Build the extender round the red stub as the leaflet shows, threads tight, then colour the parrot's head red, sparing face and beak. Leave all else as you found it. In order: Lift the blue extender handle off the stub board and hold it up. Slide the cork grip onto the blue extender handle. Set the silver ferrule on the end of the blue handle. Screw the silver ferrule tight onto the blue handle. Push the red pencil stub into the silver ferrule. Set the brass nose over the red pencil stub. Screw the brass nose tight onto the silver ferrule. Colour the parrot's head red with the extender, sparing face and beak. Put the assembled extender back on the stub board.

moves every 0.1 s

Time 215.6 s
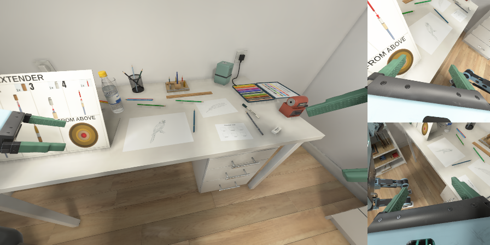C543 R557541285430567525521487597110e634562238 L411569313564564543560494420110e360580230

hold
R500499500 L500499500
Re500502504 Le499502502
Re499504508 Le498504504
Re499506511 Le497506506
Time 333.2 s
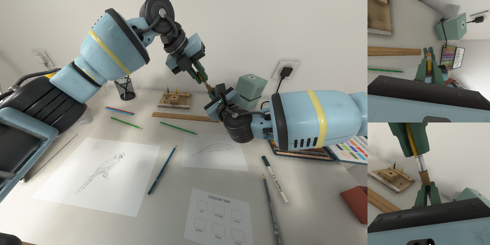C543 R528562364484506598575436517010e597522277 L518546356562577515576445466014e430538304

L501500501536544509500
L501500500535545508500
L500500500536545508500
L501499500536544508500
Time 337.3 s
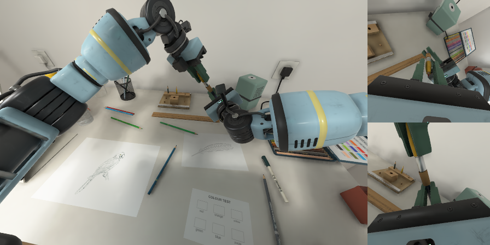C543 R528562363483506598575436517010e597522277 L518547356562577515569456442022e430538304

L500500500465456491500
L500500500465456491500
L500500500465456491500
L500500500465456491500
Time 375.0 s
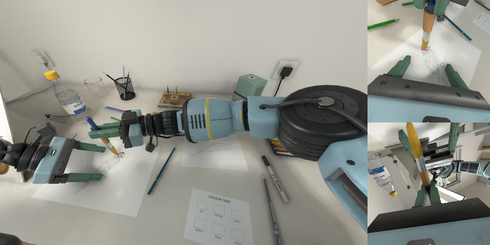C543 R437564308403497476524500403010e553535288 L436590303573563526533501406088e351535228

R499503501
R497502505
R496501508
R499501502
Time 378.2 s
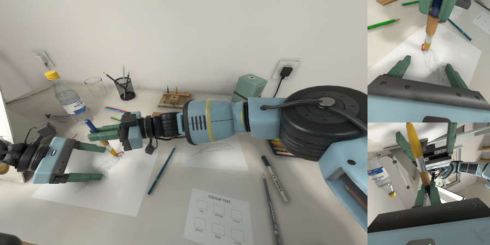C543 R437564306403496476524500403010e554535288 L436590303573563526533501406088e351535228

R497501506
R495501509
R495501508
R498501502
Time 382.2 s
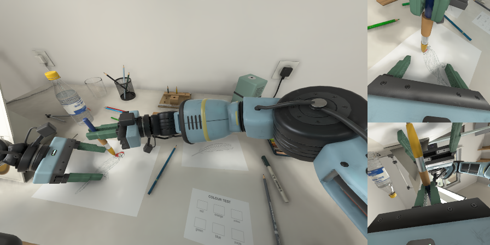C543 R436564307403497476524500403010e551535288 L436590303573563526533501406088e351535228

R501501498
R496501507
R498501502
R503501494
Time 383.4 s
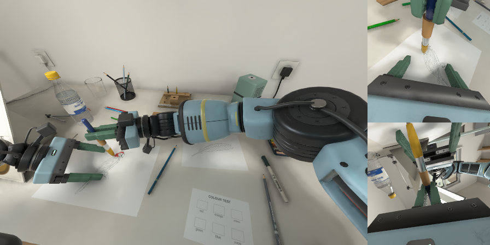C543 R435564307403497476524500403010e551536288 L436590303573563526533501406088e351535228

R501501499
R498501505
R499501501
R501501497
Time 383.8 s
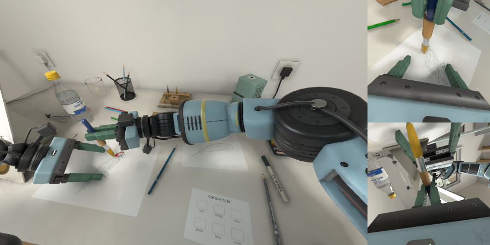C543 R435564307403497476524500403010e551536288 L436590303573563526533501406088e351535228

R500501499
R498501503
R499501502
R501501499
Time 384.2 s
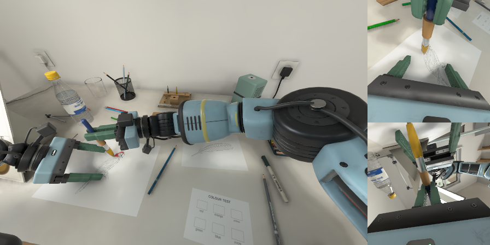C543 R435564307403497476524500403010e551536288 L436590303573563526533501406088e351535228

R501501498
hold
hold
R500498501
R501497501
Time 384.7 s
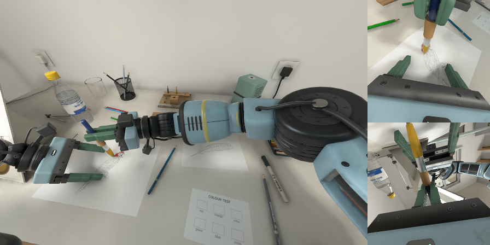C543 R435564306403497476524500403010e551536288 L436590303573563526533501406088e351535228

R506497504
R510499507
R507501505
R502502502
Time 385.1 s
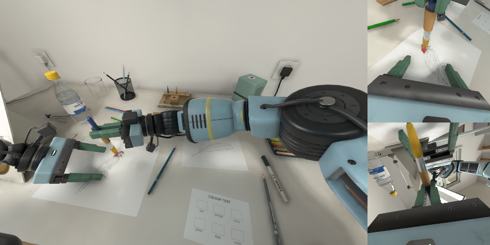C543 R438564308403497476524500403010e553535288 L436590303573563526533501406088e351535228

R500503501
R500502500
R502501495
R504501493
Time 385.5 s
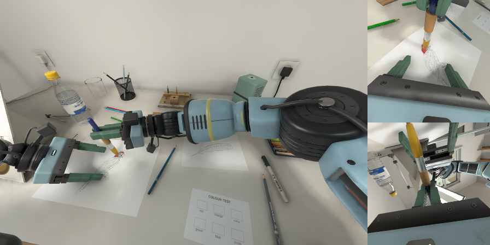C543 R438564307403497476524500403010e554535288 L436590303573563526533501406088e351535228

R501501500
R497501507
R498501503
R502500497
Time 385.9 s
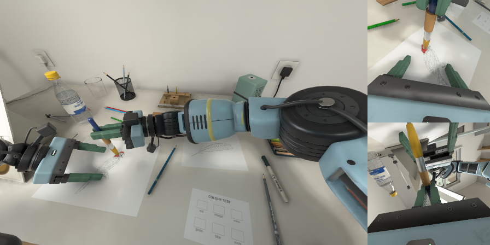C543 R438564308403497476524500403010e554536288 L436590303573563526533501406088e351535228

R503498497
R500497500
hold
R499499500
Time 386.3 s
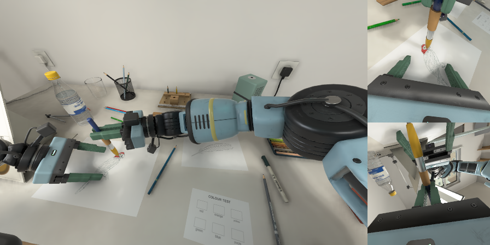C543 R439563307403497476524500403010e555535288 L436590303573563526533501406088e351535228

hold
hold
R500500501
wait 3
R498500503
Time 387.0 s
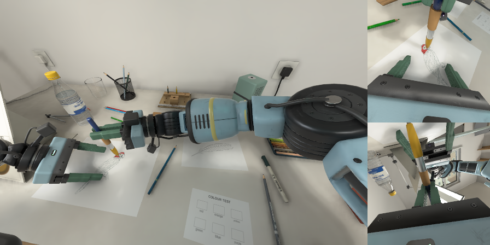C543 R439563307403497476524500403010e555535288 L436590303573563526533501406088e351535228

R496501505
R496502504
R499503502
R500503501
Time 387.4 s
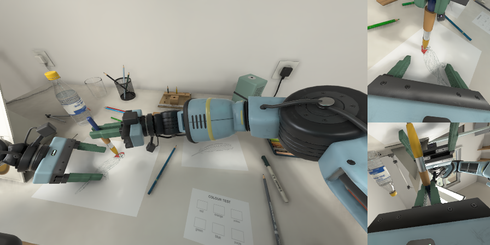C543 R438564308403497476524500403010e554535288 L436590303573563526533501406088e351535228

R500503501
R499502502
R499501504
R501501504
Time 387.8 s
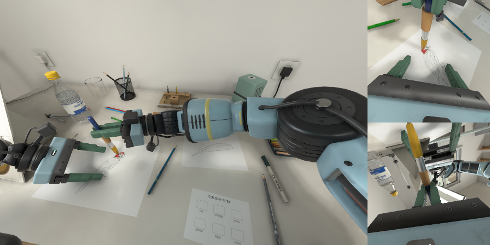C543 R438564309403496476524500403010e553536288 L436590303573563526533501406088e351535228

R502501504
R503501504
R502501503
hold
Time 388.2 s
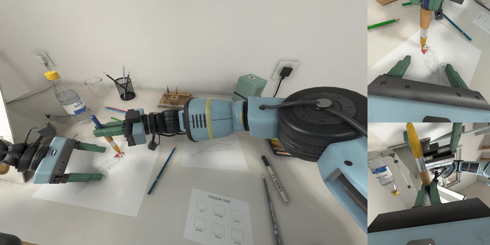C543 R439564310403496476524500403010e553536288 L436590303573563526533501406088e351535228

R501501500
R503501500
R504501500
R504501500e502496500
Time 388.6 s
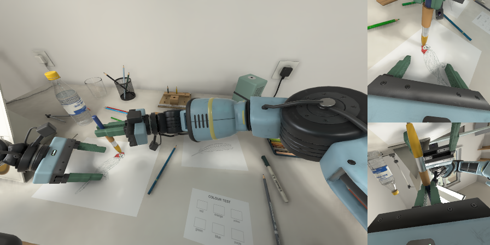C543 R440564310403496476524500403010e554536288 L436590303573563526533501406088e351535228

R504501500
R503501500
R502501500
R501501499
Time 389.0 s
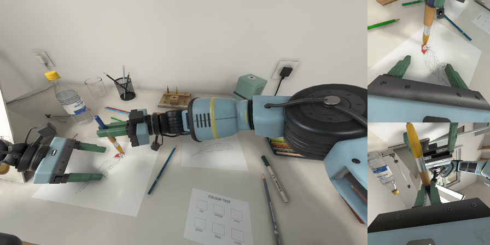C543 R441564310403496476524500403010e555535288 L436590303573563526533501406088e351535228

R500501498
R502501500
R503501503
R502501504
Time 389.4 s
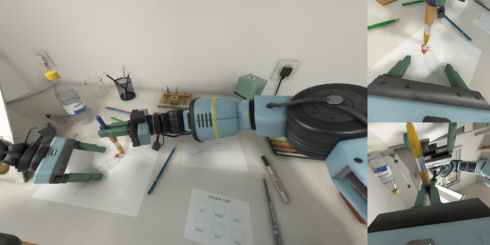C543 R442564310403496476524500403010e556535288 L436590303573563526533501406088e351535228

R500500504
R499499502
R498497500
R491497496
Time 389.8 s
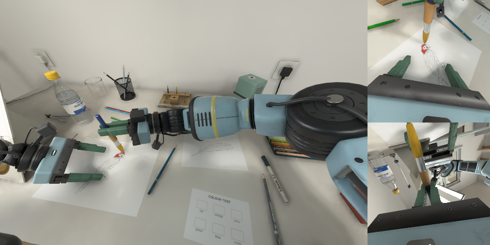C543 R442563310403497476524500403010e556534288 L436590303573563526533501406088e351535228

R485499493
R488501495
R496502499
R500503501
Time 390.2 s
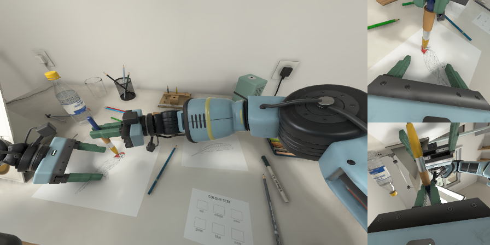C543 R438564308403497476524500403010e553535288 L436590303573563526533501406088e351535228

R500503500
R502501499
R503501497
R503501497
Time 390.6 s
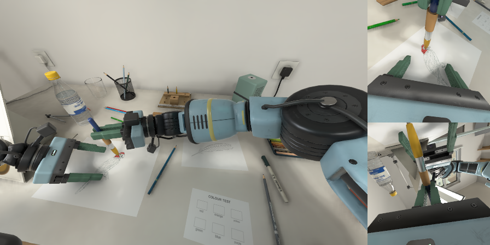C543 R439564307403496476524500403010e554535288 L436590303573563526533501406088e351535228

R502501497
R501501498
R500501497
hold
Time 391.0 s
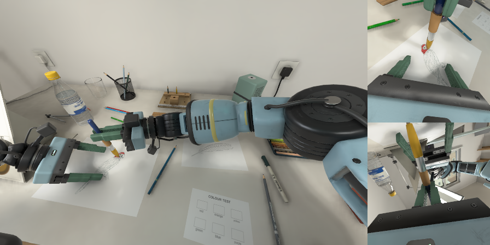C543 R439564306403497476524500403010e556535288 L436590303573563526533501406088e351535228

R501501499
R502501500
hold
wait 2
R499499501
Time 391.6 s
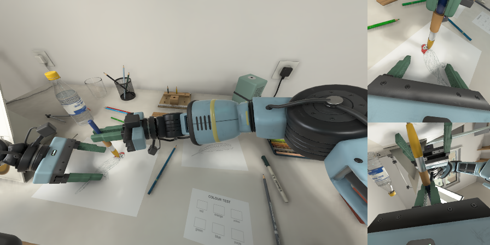C543 R440564306403496476524500403010e556535288 L436590303573563526533501406088e351535228

R497497502
R490497502
R484499502
R487501501
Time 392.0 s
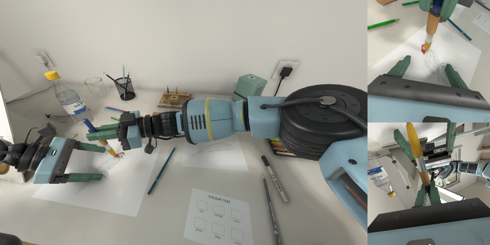C543 R436563306403497476524500403010e552535288 L436590303573563526533501406088e351535228

R495502501
R500503502
hold
hold
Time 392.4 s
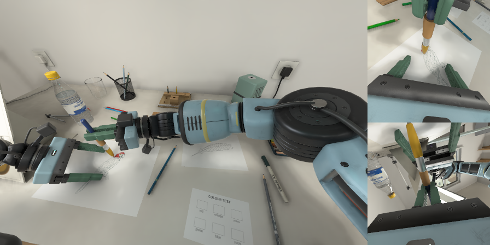C543 R435564307403497476524500403010e551536288 L436590303573563526533501406088e351535228

R501501502
R502501505
R502501507
R501501505
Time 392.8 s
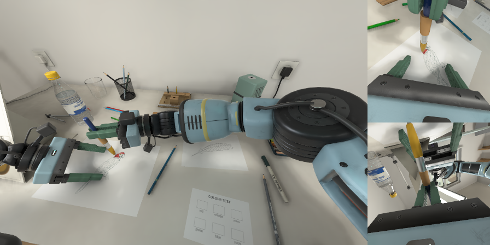C543 R435564308403497476524500403010e551536288 L436590303573563526533501406088e351535228

R500501503
R500501503
R501501503
R502501503
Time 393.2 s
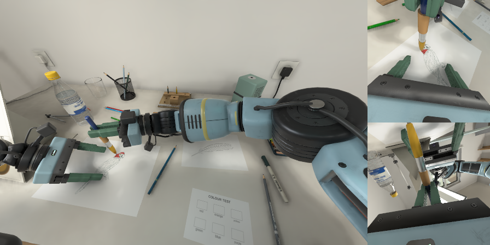C543 R436564309403496476524500403010e551536288 L436590303573563526533501406088e351535228

R503501503
R505501503
R506501503
R505501503
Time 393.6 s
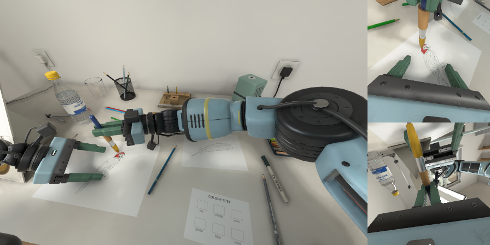C543 R438564311403497476524500403010e552536288 L436590303573563526533501406088e351535228

R502501503
R503501503
R504501503
R504501502
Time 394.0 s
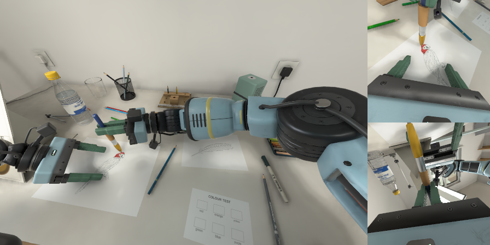C543 R439564312403496476524500403010e553536288 L436590303573563526533501406088e351535228

R504501501
R505501500
R505501499
R504501499
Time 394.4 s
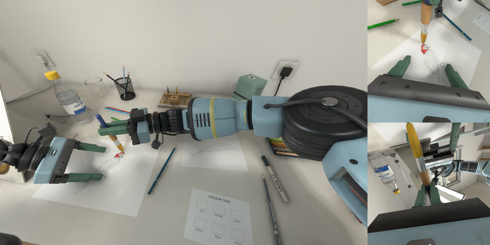C543 R442564311403497476524500403010e555535288 L436590303573563526533501406088e351535228

R502501499
R501501498
R501500498
R500498499
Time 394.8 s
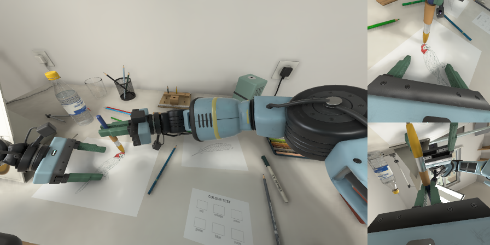C543 R442564310403497476524500403010e556535288 L436590303573563526533501406088e351535228

R498497500
R492497497
R486499494e489497499
R483500492e487498499
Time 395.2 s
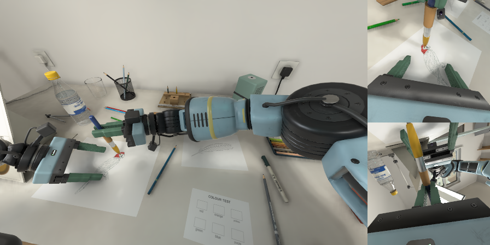C543 R438563308403497476524500403010e554534288 L436590303573563526533501406088e351535228

R483501492e488501499
R489502495e492504500
R497502499
R500503501
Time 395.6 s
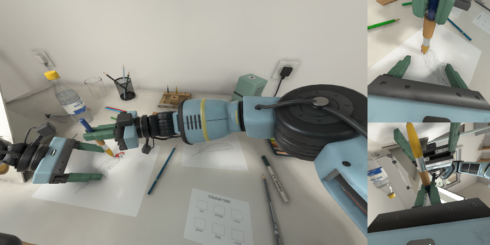C543 R435564306403497476524500403010e551535288 L436590303573563526533501406088e351535228

hold
R500501500
R501501500
R503501500
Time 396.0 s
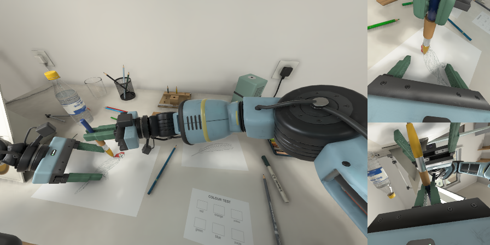C543 R435564306403496476524500403010e551535288 L436590303573563526533501406088e351535228

R504501500
hold
R501501500
hold
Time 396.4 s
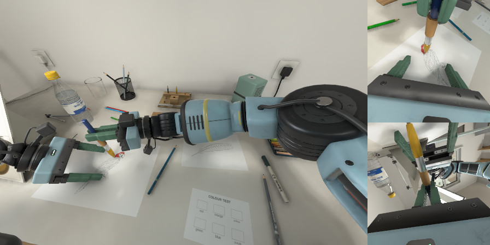C543 R436564306403496476524500403010e552535288 L436590303573563526533501406088e351535228

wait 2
R501501501
hold
R502501501
R503501501
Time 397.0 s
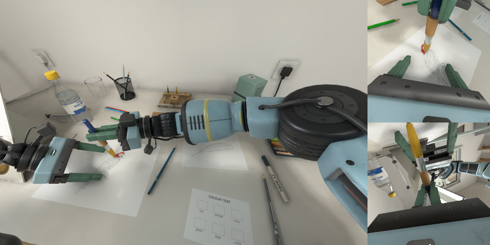C543 R436564306403496476524500403010e553535288 L436590303573563526533501406088e351535228

R505501500
R505501500
R506501500
R505500500
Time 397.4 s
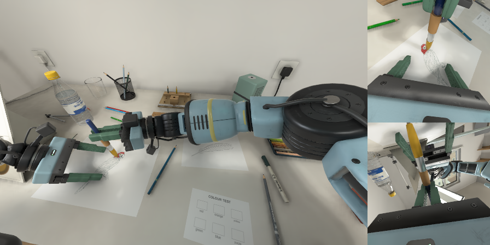C543 R439564306403496476524500403010e555535288 L436590303573563526533501406088e351535228

R503498500
R500497500
R499497501
hold
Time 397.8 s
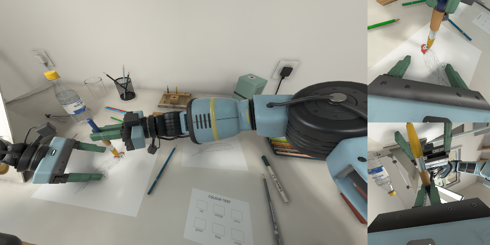C543 R439563306403497476524500403010e556534288 L436590303573563526533501406088e351535228

hold
hold
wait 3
R491501500
R483501501
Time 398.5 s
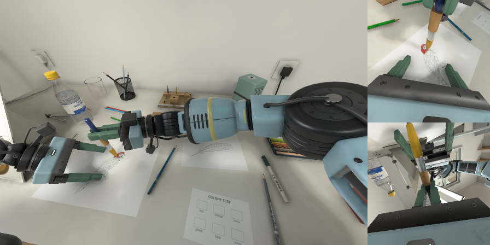C543 R437563306403497476524500403010e554534288 L436590303573563526533501406088e351535228

R486502500
R496503501
hold
R500502501
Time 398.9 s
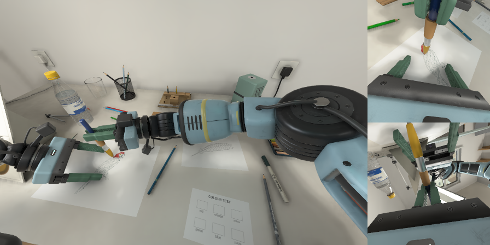C543 R435564306403497476524500403010e551535288 L436590303573563526533501406088e351535228

R501501500
R503501499
R504501500
R504501500
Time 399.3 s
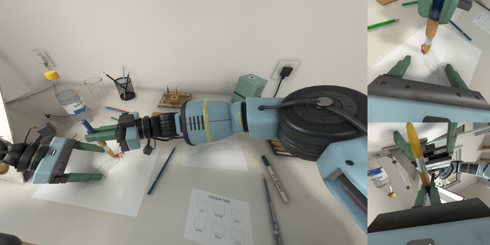C543 R436564306403496476524500403010e553535288 L436590303573563526533501406088e351535228

R504501501
R503501501
R504501501
R505501500
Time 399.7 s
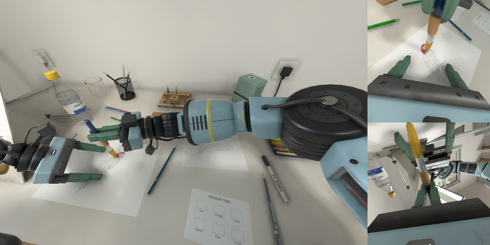C543 R438564306403496476524500403010e554535288 L436590303573563526533501406088e351535228

R506501499
R505500499
R503499500
R499497502
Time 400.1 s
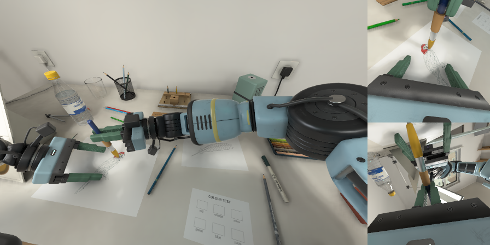C543 R440564305403497476524500403010e556534288 L436590303573563526533501406088e351535228

R493497508
R489499513
R491502510
R497503504
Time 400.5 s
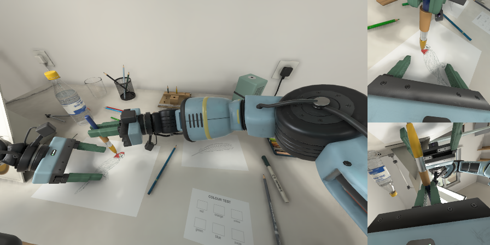C543 R436563309403497475525500403010e552535288 L436590303573563526533501406088e351535228

R500503502
hold
R501501502
R503501502
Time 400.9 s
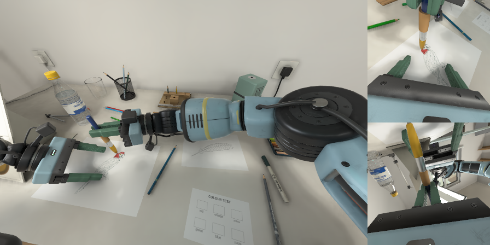C543 R437564310403497476524500403010e551535288 L436590303573563526533501406088e351535228

R504501502
R504501501
R502501502
R502501503
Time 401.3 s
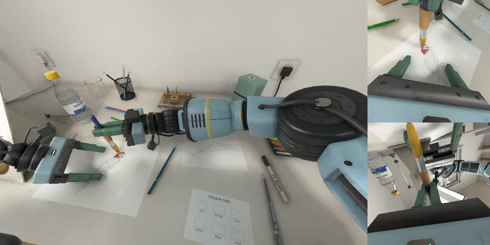C543 R438564310403496476524500403010e553535288 L436590303573563526533501406088e351535228

R503501503
R504501503
R504501502
R504501501
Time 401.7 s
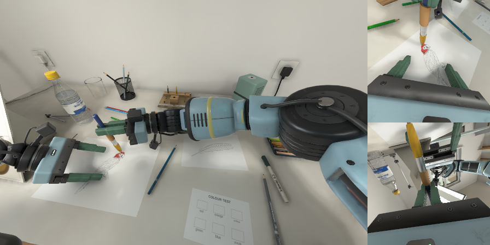C543 R440564311403496476524500403010e554535288 L436590303573563526533501406088e351535228

R504501500
R505501499
R505501499
R503501498
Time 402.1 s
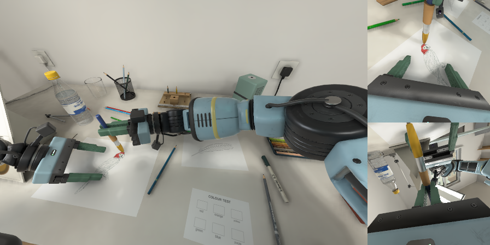C543 R442564310403496476524500403010e556535288 L436590303573563526533501406088e351535228

R501501498
R501500498
R500498499
R499496500
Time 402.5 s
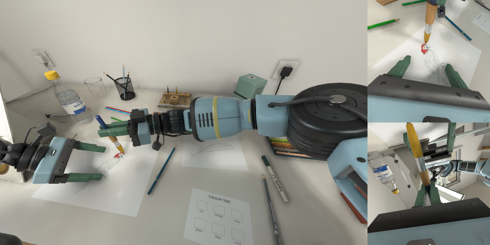C543 R442563310403497476524500403010e557534288 L436590303573563526533501406088e351535228

hold
hold
hold
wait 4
R492501499
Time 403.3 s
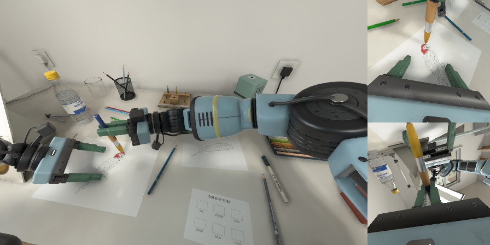C543 R442563310403497476524500403010e557534288 L436590303573563526533501406088e351535228

R484501497
R487502497
R496503500
R500503501
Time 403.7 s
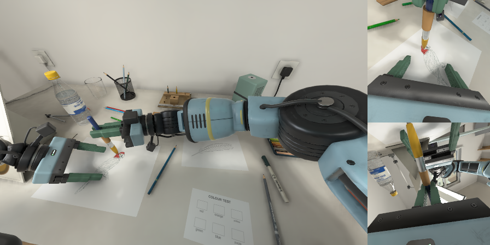C543 R438564309403497476524500403010e553535288 L436590303573563526533501406088e351535228

R500502501
R501501502
R502501504
R502501504
